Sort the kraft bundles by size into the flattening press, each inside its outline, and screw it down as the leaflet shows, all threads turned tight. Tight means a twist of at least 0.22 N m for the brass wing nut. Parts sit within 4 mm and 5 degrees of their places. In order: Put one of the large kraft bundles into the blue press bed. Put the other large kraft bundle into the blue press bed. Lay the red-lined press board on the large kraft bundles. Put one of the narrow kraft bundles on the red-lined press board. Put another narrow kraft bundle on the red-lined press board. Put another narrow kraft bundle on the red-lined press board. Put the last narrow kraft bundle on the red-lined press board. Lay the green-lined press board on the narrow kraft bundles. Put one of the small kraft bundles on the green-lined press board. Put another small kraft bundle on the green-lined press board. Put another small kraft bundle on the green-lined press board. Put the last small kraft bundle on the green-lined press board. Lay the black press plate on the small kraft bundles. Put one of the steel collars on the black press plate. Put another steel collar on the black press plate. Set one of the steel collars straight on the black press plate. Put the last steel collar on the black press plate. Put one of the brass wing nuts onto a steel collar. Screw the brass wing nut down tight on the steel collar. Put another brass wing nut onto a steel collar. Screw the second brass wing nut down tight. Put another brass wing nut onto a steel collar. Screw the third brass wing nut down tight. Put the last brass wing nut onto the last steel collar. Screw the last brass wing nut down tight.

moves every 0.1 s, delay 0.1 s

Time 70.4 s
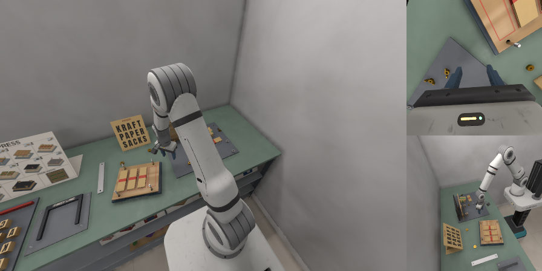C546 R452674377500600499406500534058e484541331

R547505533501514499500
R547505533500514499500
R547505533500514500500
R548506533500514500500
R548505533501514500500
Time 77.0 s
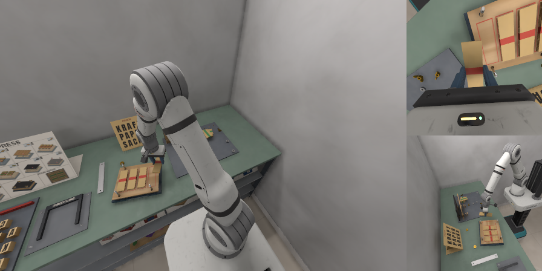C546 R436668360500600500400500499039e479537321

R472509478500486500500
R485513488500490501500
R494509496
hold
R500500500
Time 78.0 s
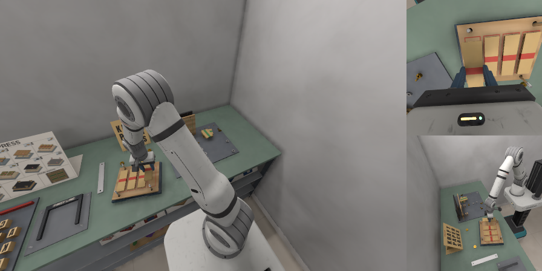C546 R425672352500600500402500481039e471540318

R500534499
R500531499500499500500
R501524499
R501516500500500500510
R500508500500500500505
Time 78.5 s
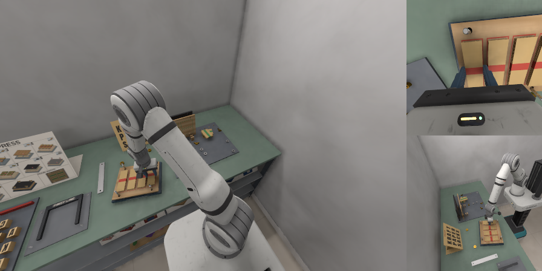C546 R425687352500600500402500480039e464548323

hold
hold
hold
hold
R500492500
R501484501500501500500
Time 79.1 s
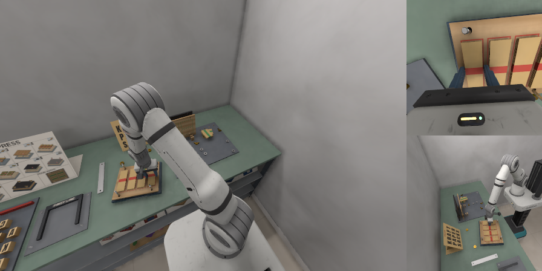C546 R426688352500600500402500480044e463549323

R505478505500506500500
R510478511500511500484
R516476519500516500500
R521474525500519500500
R524474529500521500500
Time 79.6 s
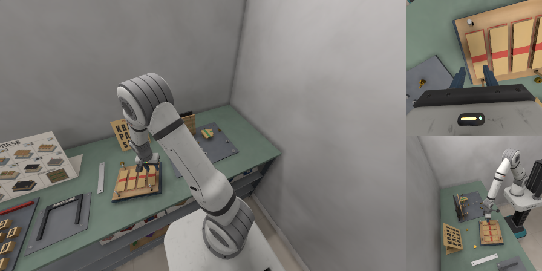C546 R430677357500600500400500497037e470543322

R525475530500521500500
R525476531500521500500
R526476531500521499500
R527476532500521499500
R528477532500520500500
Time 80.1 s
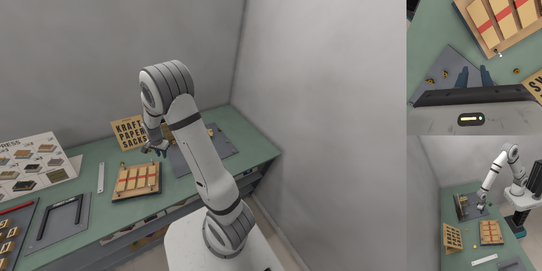C546 R443665373500600500406500533028e482538325

R527477533500520500500
R527477532500521499500
R527477532501521499500
R527477532501521500500
R528477533500520500500
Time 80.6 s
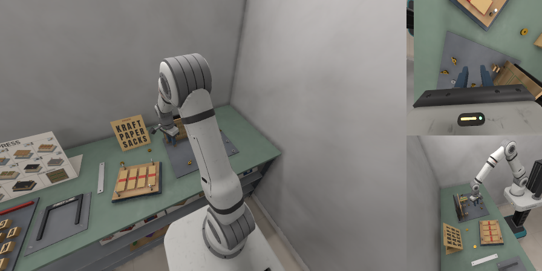C546 R457653389500600500424500564028e493535327

R527477533500520500500
R526478532500520499500
R525479529500519499500
R521483524500515500500
R515488517501511500500
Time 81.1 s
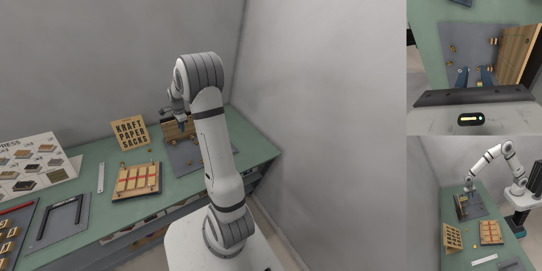C546 R470642405500600499450501587028e500535331

R507493509501506500500
R502497503
hold
hold
R494501512
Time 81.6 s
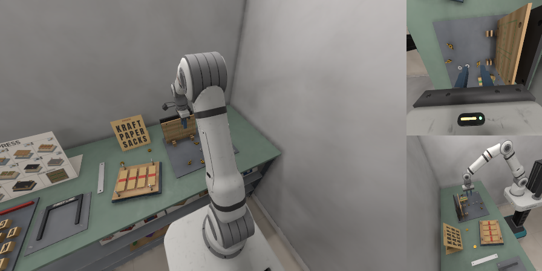C546 R473639408500600500457500590028e502535332

R487502525
R480504540499500500500
R477505549
R476509551
R478514546
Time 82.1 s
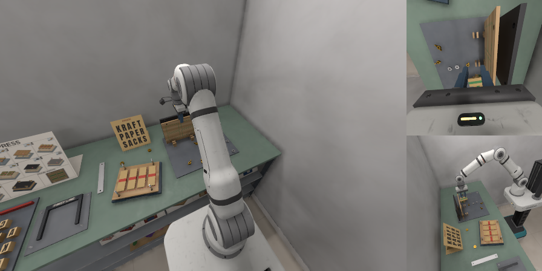C546 R465641425500600499456501590028e497545343

R485521529
R494526512
R500526501
R501522499
R500514500
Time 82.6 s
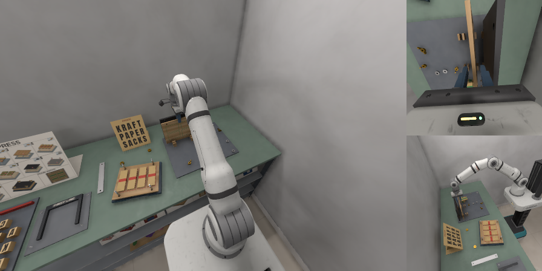C546 R460652435500600499456501590028e492559355

hold
hold
R500499500500500500472
hold
hold
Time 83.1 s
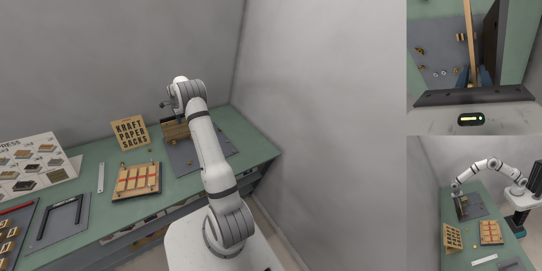C546 R460654435500600499456501590021e492560356

hold
hold
hold
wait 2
R500491499
R500481499
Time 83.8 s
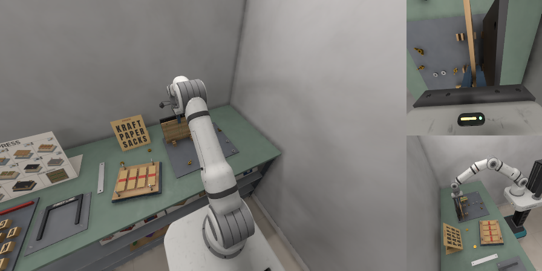C546 R460654435500600499456500590008e492560356

R500473500
R501472498500499500500
R504473490500497500500
R508477478499495500500
R514482462497491499500
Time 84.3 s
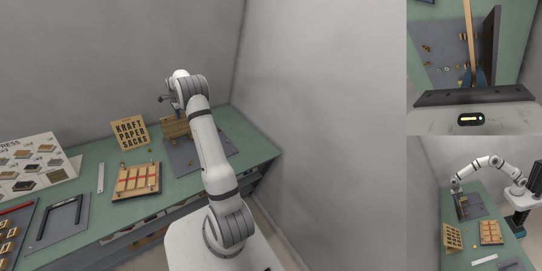C546 R461642433500600500454500589008e493555352

R516490451497488498500
R513495448496485496500
R507497450495484495500
R502498458493484494500
R500499465492484493500
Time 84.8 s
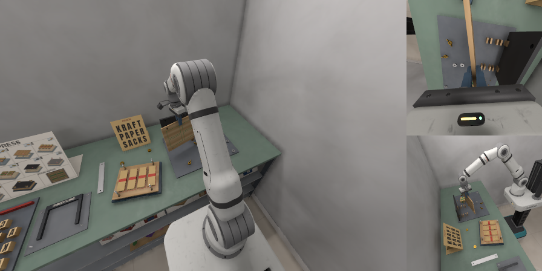C546 R466639408507599493433510574008e496539336

R497500470491484492500
R495500471492484491500
R494501471493483490500
R493501472493483490500
R493501472494484490500
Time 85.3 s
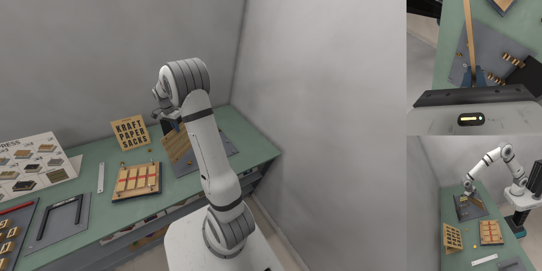C546 R464639394524596485419528552008e492538333

R493501473494484490500
R493500472495484490500
R493501472496484489500
R492501474497484489500
R492501474497483488500
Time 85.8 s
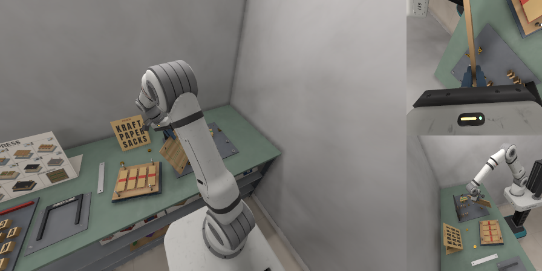C546 R461640381545588487415547525008e484538328

R491502475497484489500
R491503476498484488500
R490503477499484488500
R490503478499484488500
R489504479500484489500
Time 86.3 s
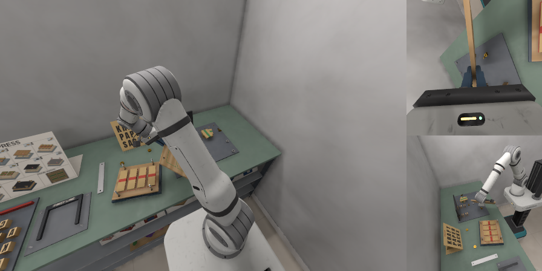C546 R456642368564577501423564500008e475540321

R488505480501484489500
R488506482502483489500
R488505484502483490500
R488506486502482491500
R488506487503482491500
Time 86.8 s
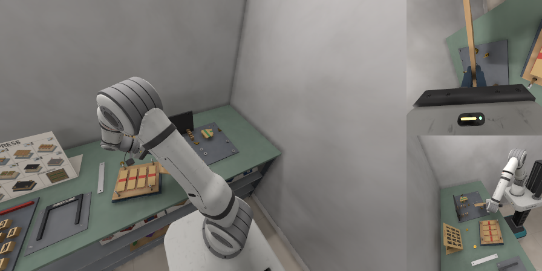C546 R450645359574564523439577481008e466542313

R487506487503482491500
R486506487504483492500
R486507488505482492500
R485508489505482493500
R484508489505482493500
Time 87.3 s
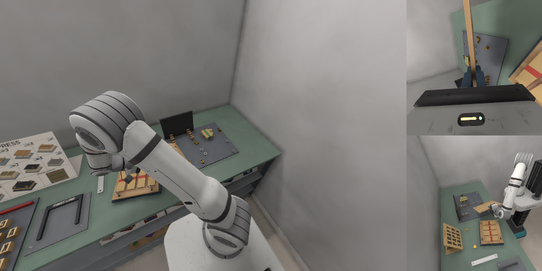C546 R443648353570550551459586470008e457545304

R483508489506483493500
R483509489507482493500
R482510489507482494500
R482509490507482495500
R482509489507483495500
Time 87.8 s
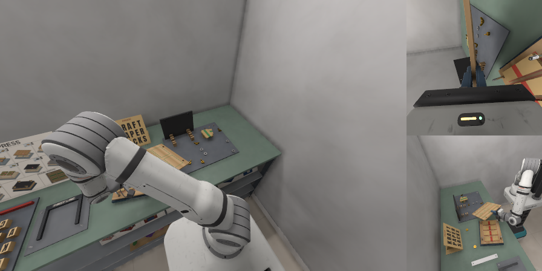C546 R434653348554537575479593470008e449551295

R482509489508482495500
R482510488508482496500
R481509488509482497500
R481509488509483497500
R481509488509482497500
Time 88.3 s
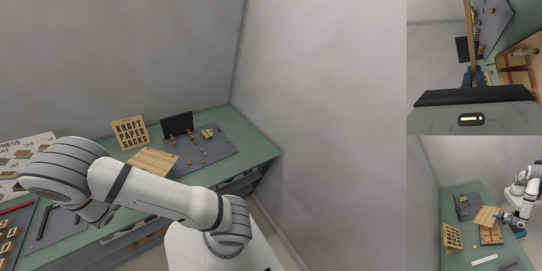C546 R425658342529522593493598479008e442558286

R481510488509482498500
R482511488509482499500
R481513488509483499500
R480516487508483500500
R481520486508483500500
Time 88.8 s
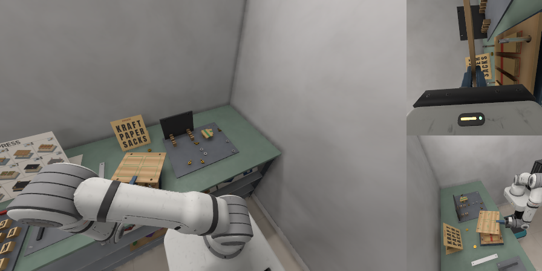C546 R415664336499507600501600493008e435568278

R485518488506486500500
R490513492504490500500
R495506496502495501500
hold
hold
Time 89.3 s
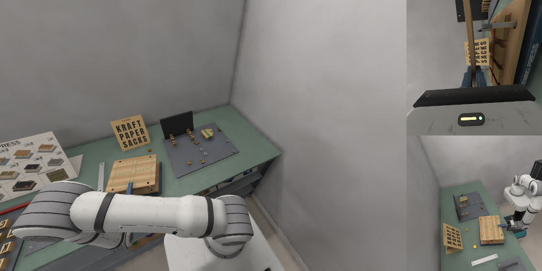C546 R409671331481499598500600501008e430579274

hold
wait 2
R500504500
R500507500
R500509500
R500507500
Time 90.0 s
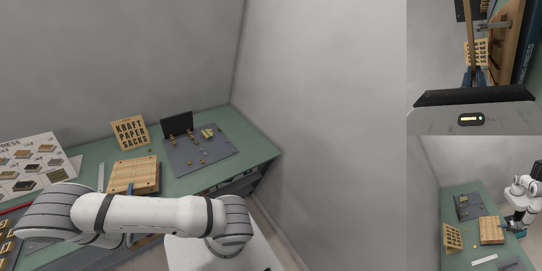C546 R409673332481499598500600501008e429580274

R501507500
R501506500
R500504500
hold
hold
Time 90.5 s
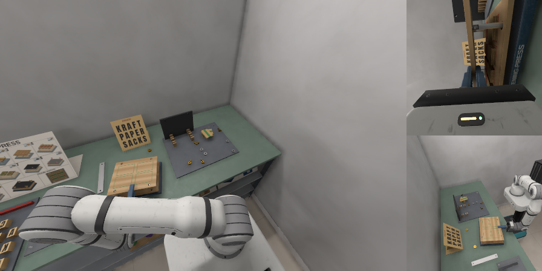C546 R409676332481500598500600501008e428584274

hold
R500505500499500500500
R501511500496500499500
R501513500495500499500
R500512500495500499525
R500507499
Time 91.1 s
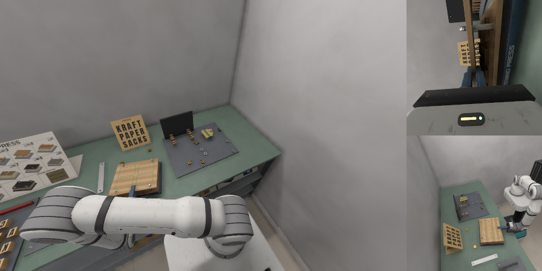C546 R409681332481505598501600495008e428584274

R500503499499500500500
hold
hold
hold
R500500499
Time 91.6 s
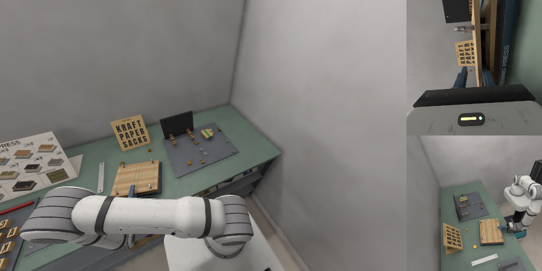C546 R409682331481507598501600493033e427585274

R501500493
R503500486
R504500481
R504500481
R504500481
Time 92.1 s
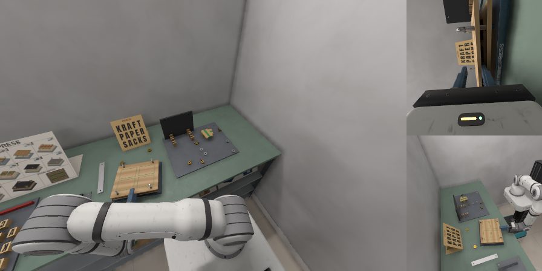C546 R410682326481507598501600493033e428585270

R504499483
R503499489
R501499496
hold
hold
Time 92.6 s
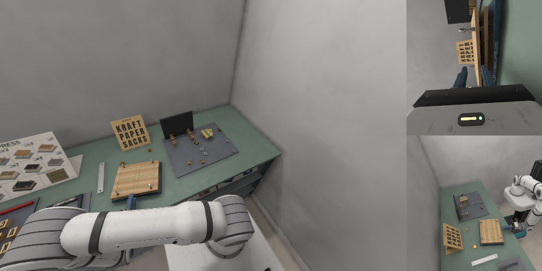C546 R411682320481507598502600493033e429585264

hold
R501496499496502499500
R502493498492504498500
R503489498488506497500
R506489500485508496500
R508490504483509495500
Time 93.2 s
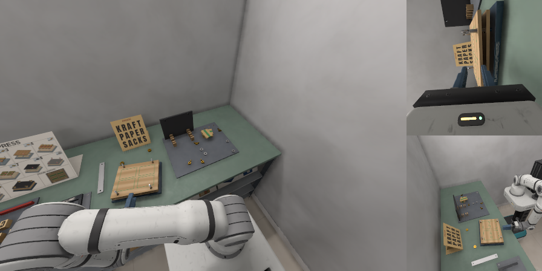C546 R412680320486517598504599483033e431577264

R510493507483509494540
R511495510483508494540
R512497512483508494540
R514498514483508493540
R515499514483508493540
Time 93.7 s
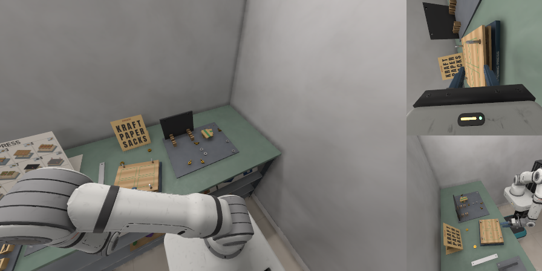C546 R417676323503545589508589455049e440560273

R515499515483508492540
R515499515483508492535
R514498515483507492500
R515498514483507492500
R515498514483506491500
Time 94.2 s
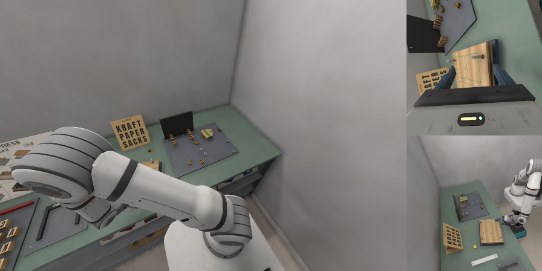C546 R424676331521568570511570429094e448550286

R515498514483506491500
R515498514483506491500
R515498514483505490500
R515498514483504490500
R516498516484503491500
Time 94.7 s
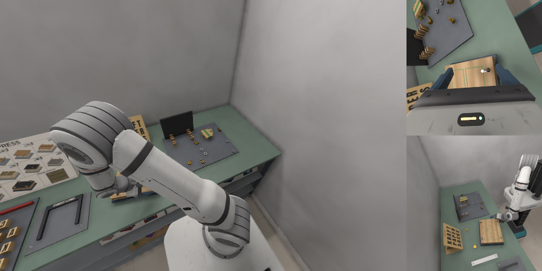C546 R432675338539580545512544411102e454547299

R522498526488501496500
R528498538492499502500
R533499545495498505500
R533500546496498506500
R532501545496498506500
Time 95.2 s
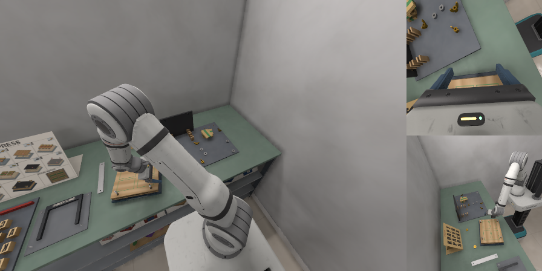C546 R444674353542586528513525404102e462545313

R532500545496497506500
R533500545496497506500
R533500545496498506500
R532501546496498505500
R532500546496498505500
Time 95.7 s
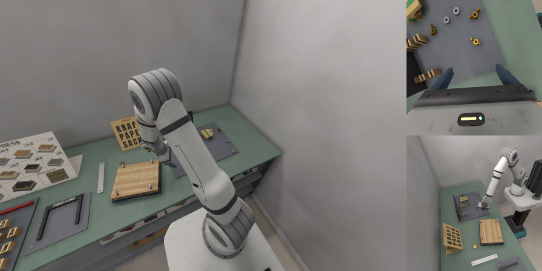C546 R460674376532592523514519403102e476542327

R532500545496498506500
R533500545496498506500
R533500545496498506500
R532501546496498506500
R532500546496499506500
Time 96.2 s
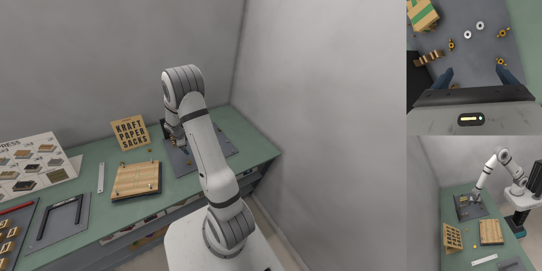C546 R477675399522596516516513402102e490544340

R533500546496499506500
R533500545496499506500
R533501545496498505500
R532500545496498505500
R532500545496499506500
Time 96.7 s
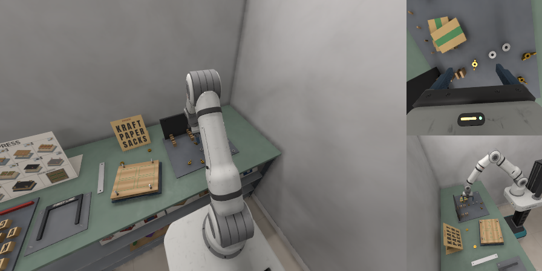C546 R494675423511599509517507402102e503552353

R532501544496499506500
R530503542496499506500
R522506532497499504500
R514509520498500503500
R506507508499500502500
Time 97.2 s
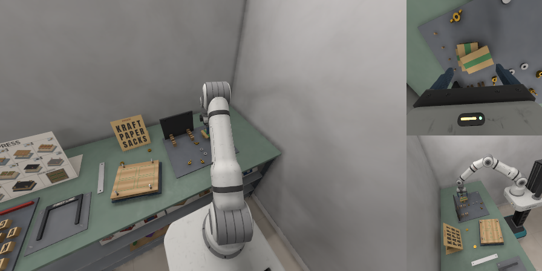C546 R508676443501600501519501402102e514566365

hold
hold
hold
hold
R500500498500496500500
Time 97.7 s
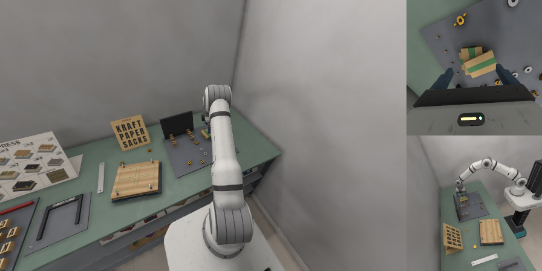C546 R510678446500600500519500402102e516569367

R500500496500491500500
R499501493500487500500
R498502492500484500500
R498503491500482500500
R499505493500482500500
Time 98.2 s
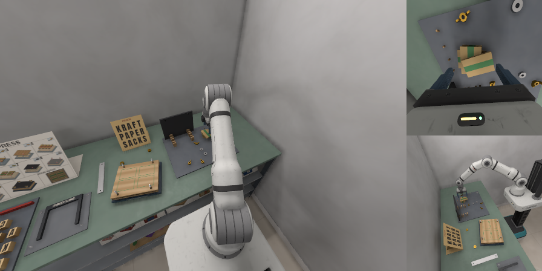C546 R510679443500600500535500406102e516568366

R499513494500487500500
R499521496500493500500
R499522497
R500517498
R500508499
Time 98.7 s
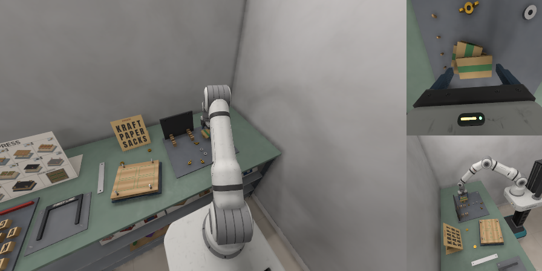C546 R509686441500600500552500415102e515570367

hold
hold
R500500500500500500475
hold
hold
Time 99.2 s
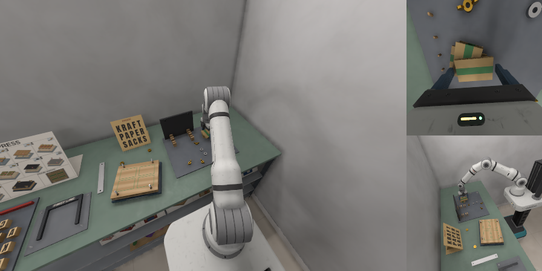C546 R509688441500600500552500415094e515571368

hold
hold
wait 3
R500492500
R499485499500501500500
R494481495500505500500
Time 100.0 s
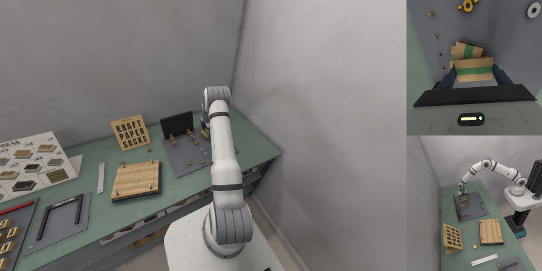C546 R509686441500600500552500415083e515571367

R486482489500509500500
R475484481500514500500
R466487475500518500500
R460490471500519500500
R458491469500519500500
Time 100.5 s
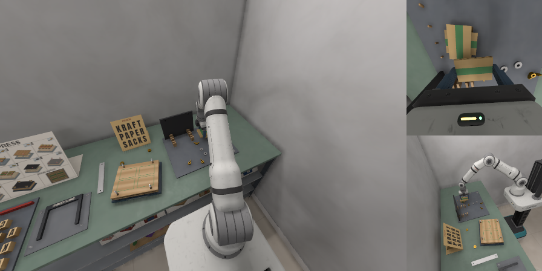C546 R498679432500600501532501405083e510562362

R457492468499519500500
R457493467499520500500
R456494468500520500500
R455495467500519500500
R455494467500519500500
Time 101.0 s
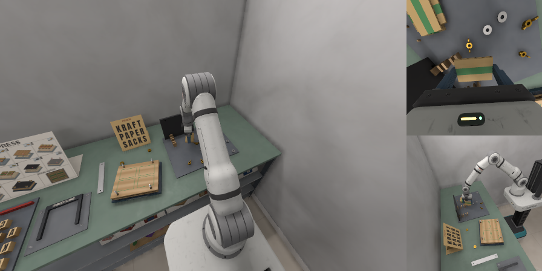C546 R476675416500600501498501400083e499553352

R456495467499519500500
R456494468500520500500
R455495467500520500500
R455495467500520501500
R455495467499519501500
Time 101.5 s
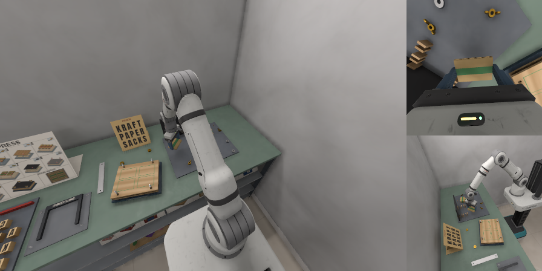C546 R453673400501600501465501406083e487549343

R456495467499519500500
R455495467500519500500
R455494467500520500500
R455494468500520501500
R456494468500519501500
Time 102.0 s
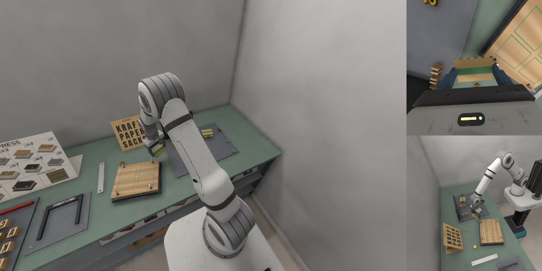C546 R430670383501600500435501424083e476547334

R456495467500519500500
R455495467500519500500
R455495468500520500500
R456497468500520501500
R458498469500519501500
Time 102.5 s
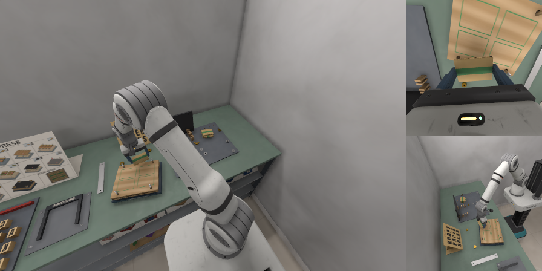C546 R408668367501600500413501450083e465549324

R462503472500519501500
R468507477499518500500
R479512484499514500500
R489512491500510500500
R496508497
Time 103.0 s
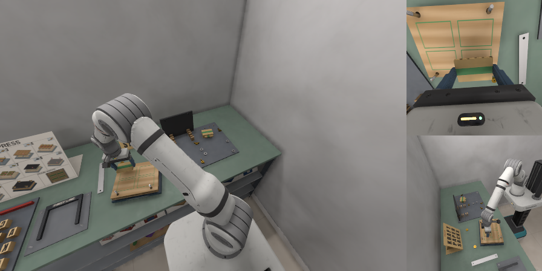C546 R392671355501600500403501477083e455554318

hold
hold
R501500500
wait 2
R500510500500501500500
R499520499
